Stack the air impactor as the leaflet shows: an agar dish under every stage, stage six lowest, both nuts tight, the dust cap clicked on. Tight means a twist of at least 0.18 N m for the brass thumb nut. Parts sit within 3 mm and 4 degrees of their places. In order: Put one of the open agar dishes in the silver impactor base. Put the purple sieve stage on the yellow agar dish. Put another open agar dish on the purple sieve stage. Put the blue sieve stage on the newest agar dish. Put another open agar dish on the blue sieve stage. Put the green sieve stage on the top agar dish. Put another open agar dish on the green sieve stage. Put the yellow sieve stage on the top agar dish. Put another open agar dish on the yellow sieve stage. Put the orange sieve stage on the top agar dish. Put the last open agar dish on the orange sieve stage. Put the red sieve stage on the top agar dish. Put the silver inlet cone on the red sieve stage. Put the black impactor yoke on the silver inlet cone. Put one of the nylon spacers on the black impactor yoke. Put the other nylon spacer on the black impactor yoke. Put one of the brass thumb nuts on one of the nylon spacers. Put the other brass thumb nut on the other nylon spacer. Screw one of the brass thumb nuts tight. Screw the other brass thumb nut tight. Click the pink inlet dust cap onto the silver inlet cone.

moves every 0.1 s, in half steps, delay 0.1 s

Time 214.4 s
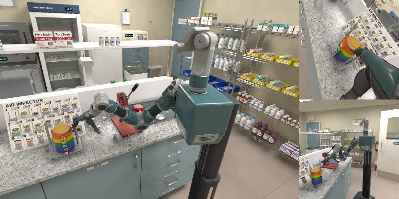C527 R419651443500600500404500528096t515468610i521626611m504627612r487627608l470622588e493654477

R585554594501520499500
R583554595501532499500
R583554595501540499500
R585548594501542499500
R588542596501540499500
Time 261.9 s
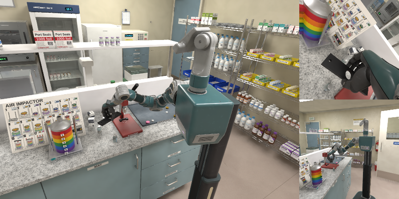C527 R434647475501600501410500544035t515521624i521572625m504571625r487570622l472568609e505641510

R389440442499500501500
R389442448499514501500t499519495i500490498r501495499
R388442455500530503500
R386444459500544503500
R392450465500550503500
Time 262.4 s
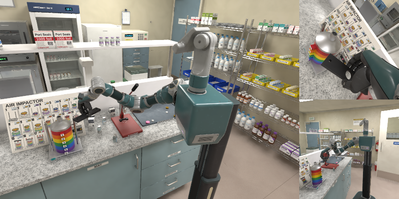C527 R408634462501600500414501550035t515521624i521571625m504571625r487570622l472568609e481634492

R403458470501548501500
R420472476501542501500
R436486480500536503500
R456500488501526504500
R477508495503514503500
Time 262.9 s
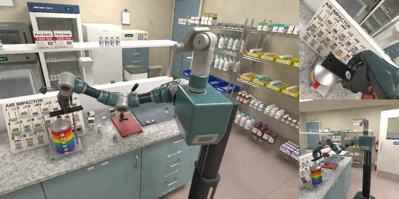C527 R384626455501600499440501580035t515521624i521571625m504571625r487570622l472568609e463618469

R493510499501506501500
Rt500520495r500495498
hold
hold
hold
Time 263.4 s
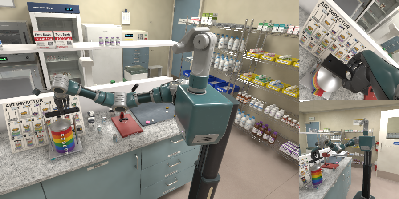C527 R380627454500600500445500583035t515521624i521571625m504571625r487570621l472568609e462616465

Rr501497499
R507498498
hold
hold
hold
R496498493
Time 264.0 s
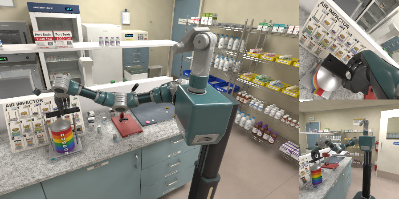C527 R381627454500600500445500584035t515521624i521571625m504571625r488570621l472568609e462616466

R487500487503502500500
R479502482504504499500
R476504479
R484508485503502500500
R496508493
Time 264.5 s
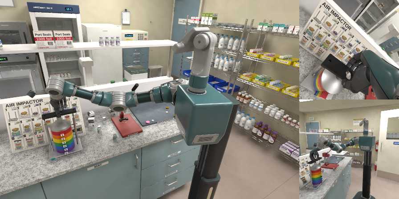C527 R376628451501600502447499584035t515521624i521571625m504571625r488570621l472568609e460612460

R501506499t501519496m501494498
R503504500
R504504499
R504504499
R504506499
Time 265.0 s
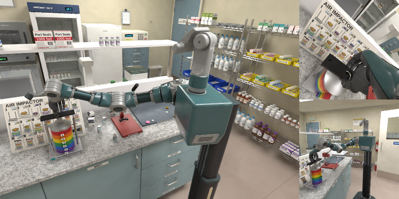C527 R375630451501600503447498585035t516521624i521571625m504571625r488570621l472568609e460612459

R504506499
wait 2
R503504500
R504504501
hold
R501504501
R500504500
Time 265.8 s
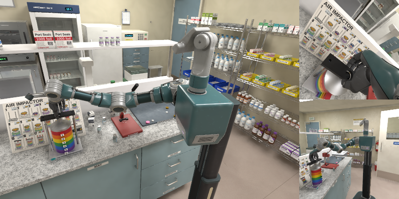C527 R375631451501600503447498585035t516521624i521571625m505571625r488570621l472568609e460613459

R500504497
R503504494
hold
R507506496
hold
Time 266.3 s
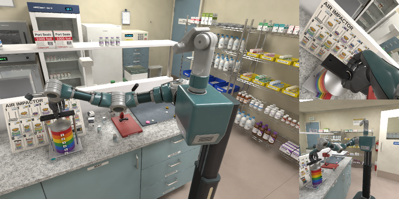C527 R374631451501600503447498585035t516521624i521571625m505571625r488570621l472568609e460612459

R507504498
R508504500
R507504501
R504504501
R503504500
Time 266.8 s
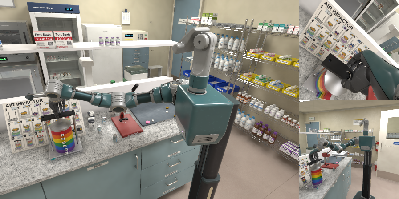C527 R375631451500600503447498585035t516521624i521571625m505571625r488570621l472568609e460613459

R503504497
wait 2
R503504500
R503504503
hold
R500504500
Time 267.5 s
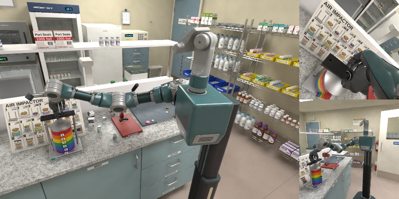C527 R375631451501600503447498585035t516521624i521571625m505571625r488570621l472568609e460613459

R499504499
R500504494500500500500
hold
R506504491
R508504494
